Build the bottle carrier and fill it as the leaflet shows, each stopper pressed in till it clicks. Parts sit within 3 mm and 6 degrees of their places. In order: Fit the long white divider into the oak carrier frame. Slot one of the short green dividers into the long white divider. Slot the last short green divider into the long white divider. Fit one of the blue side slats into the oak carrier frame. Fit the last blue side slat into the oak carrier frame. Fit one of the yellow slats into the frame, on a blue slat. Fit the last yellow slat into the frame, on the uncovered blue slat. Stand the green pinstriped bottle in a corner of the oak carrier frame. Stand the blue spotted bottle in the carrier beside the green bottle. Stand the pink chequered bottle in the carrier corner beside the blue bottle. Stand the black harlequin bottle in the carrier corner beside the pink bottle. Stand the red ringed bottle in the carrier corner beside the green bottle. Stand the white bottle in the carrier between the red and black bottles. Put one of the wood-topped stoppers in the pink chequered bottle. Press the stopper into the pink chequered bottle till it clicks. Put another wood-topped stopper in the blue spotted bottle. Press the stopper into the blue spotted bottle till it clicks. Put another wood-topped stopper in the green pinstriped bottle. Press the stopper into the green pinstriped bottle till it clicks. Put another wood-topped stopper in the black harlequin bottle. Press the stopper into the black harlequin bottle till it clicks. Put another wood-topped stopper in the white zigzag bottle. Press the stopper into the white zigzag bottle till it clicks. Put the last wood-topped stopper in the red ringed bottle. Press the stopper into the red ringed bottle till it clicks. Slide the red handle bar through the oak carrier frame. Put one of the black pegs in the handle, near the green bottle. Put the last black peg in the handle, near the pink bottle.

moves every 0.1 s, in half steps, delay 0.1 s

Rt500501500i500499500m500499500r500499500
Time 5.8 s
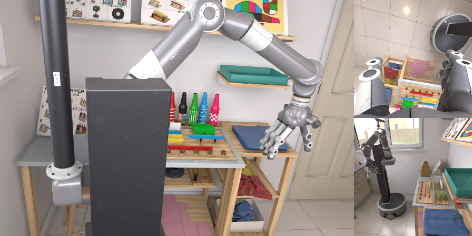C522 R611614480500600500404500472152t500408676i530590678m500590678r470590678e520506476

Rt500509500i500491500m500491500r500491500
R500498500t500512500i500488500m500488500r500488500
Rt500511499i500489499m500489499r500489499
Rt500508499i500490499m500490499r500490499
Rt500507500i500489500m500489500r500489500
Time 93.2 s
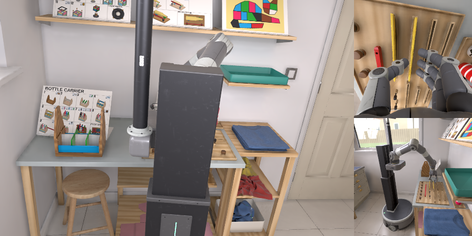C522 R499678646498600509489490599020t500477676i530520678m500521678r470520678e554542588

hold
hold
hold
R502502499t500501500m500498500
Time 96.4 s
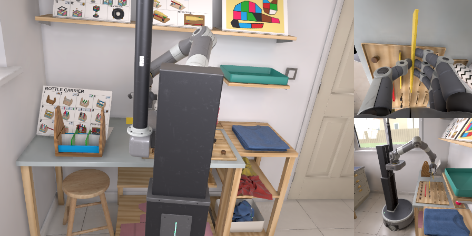C522 R465661642500600505490495599000t500488675i530510678m500510679r470510678e535537593

R404468485497498500500e436504511
R404470485e436504508
R404472485497500500500
R404472483497498500500
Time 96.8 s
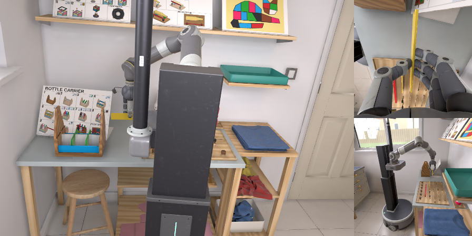C522 R443655638500600503489497599000t500488675i530510678m500510679r470510678e521537595

R404474483
R404474483e434510500
R404476480e433514498
R403480475501500502500e430512493
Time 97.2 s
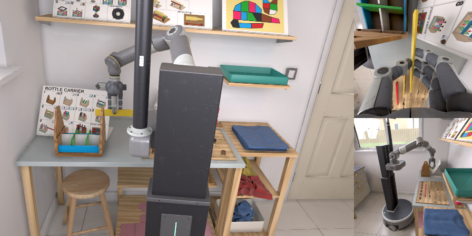C522 R421649634500600502488498599000t500488675i530511678m500510679r470510678e505539595

R404484473e427512490
R404488470504500502500e426510486
R406496466507500502500e428514484
R408506462508502501500e428520482
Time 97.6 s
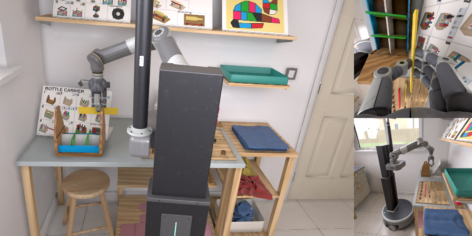C522 R399646628500600504488496599000t500488675i530511678m500510679r470510678e488542593

R414516463508502501500
R438528474507502502500
R466534485507502502500
R491524494504500502500
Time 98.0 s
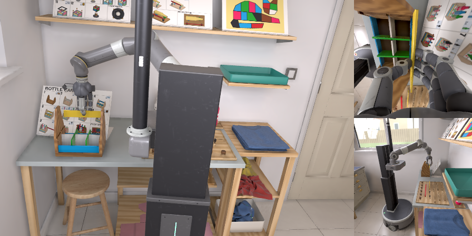C522 R383651621500600509490491599000t500488675i530511678m500510679r470510678e473547589

R499508498
hold
hold
hold
R501506502t500527485i500483492r500484492
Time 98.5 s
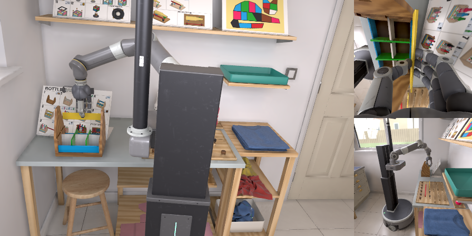C522 R382653621499600510490490599000t500488675i530511678m500510679r470510678e472548589

R502512503500500503500
R501518502
R503524500
R502528499
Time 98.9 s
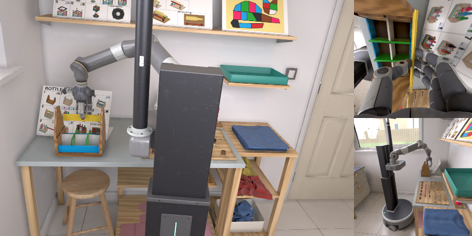C522 R383656621498600510490490599000t500487675i530510678m500510678r470510678e472549590

R500528500
R500526500
R500526500
R500528500e496520505
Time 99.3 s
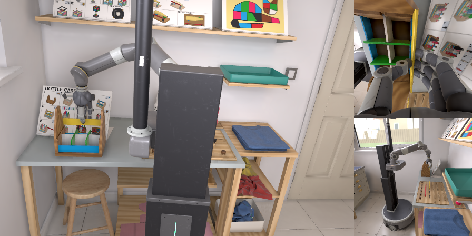C522 R383662621498600510490490599000t500487675i530510678m500510678r470510678e471553590

R500532500e498524507
R500540500e496526505
R500544500e492526503
R502536499e494520502
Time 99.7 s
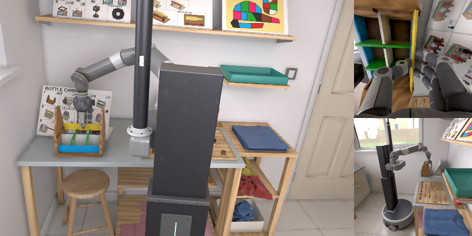C522 R383670621498600510490490599000t500487675i530510678m500510679r470510678e470558591

R500520500e498512501
R502510499e498508501
R502504499e498504501
hold
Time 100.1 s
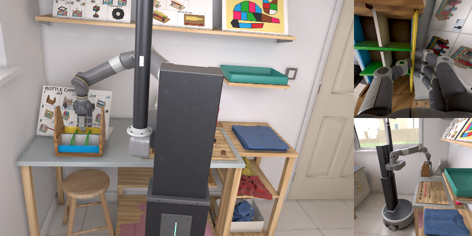C522 R383675621498600510490490599000t500487675i530510678m500510678r470510678e469561592

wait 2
Rt500514494i500491496m500490496r500491496
Rt500499500i500499500m500499500r500499500
Rt500498500i500501500m500501500r500501500
Rt500498500i500503500m500503500r500503500
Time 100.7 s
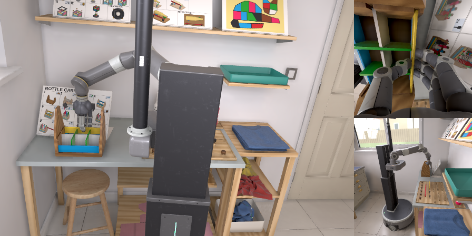C522 R383675621498599510490490599001t500486675i530511678m500511679r470511678e469561592

Rt500497500i500504500m500504500r500504500
Rt500492500i500509500m500510500r500509500
Rt500492500m500509499
Rt500495500i500505500m500506499
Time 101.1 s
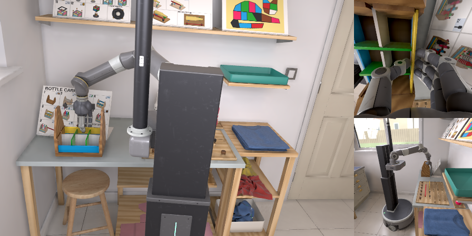C522 R383675621498600510490490599012t500481676i530517678m500517679r470517678e469561592

Ri500502500
hold
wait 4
R500494500
R500484500
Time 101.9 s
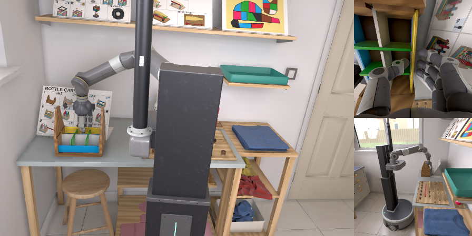C522 R383675621498600510490490599020t500478676i530520678m500521678r470521678e469561592

R505464504
R510442507494500499500
R529434521488500497500
R556444540484502495500
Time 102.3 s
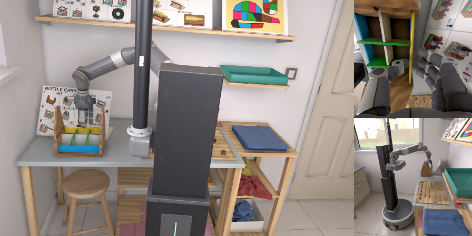C522 R384665622498600507490493599020t500478676i530520678m500521678r470521678e471556591

R577458555482502496500e555494523
R588468556483502498500e562498526
R593478547486504498500e567492522
R598488536489502498500
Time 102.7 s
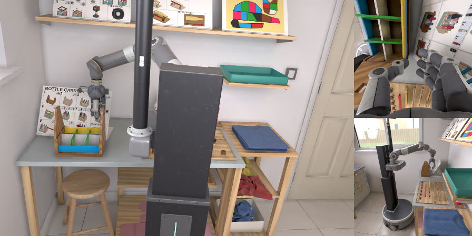C522 R402656633500600495491505600020t500478676i530520678m500521678r470521678e483553596

R603496527
R606504515
R608508506e585472503
R606510500502502499500e586476500
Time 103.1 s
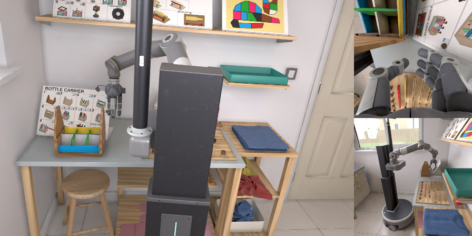C522 R425656638500600492492508599020t500478676i530520678m500521678r470521678e500548598

R606512497504500499500e584474494
R605514493504500499500e583474490
R605516493504500499500e579476485
R604518491506500501500e577478482
